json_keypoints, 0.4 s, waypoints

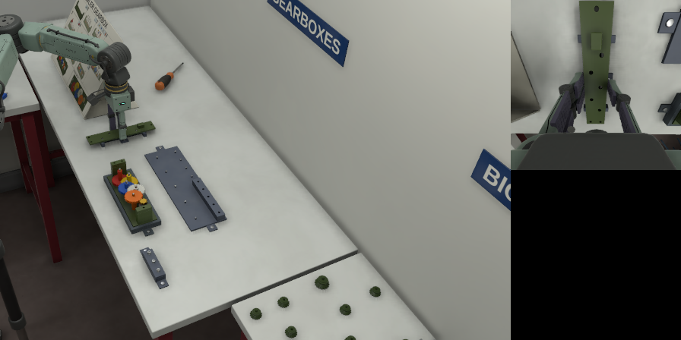R 582 -101 832, 0 0 -100, -39 -92 0, 39. Base. Camera -321 -1193 1921, 63 41 -66, 61 -79 9
{"arm": {"points": [582.0, -101.3, 952.1, 593.1, -73.7, 832.2, 570.2, -128.0, 832.1]}, "base": [0.0, 0.0, 0.000]}

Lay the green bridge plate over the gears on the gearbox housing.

{"arm": {"points": [582.0, -101.3, 960.1, 591.9, -77.2, 840.2, 571.5, -124.5, 840.1]}, "base": [-0.1, 0.0, 0.000]}
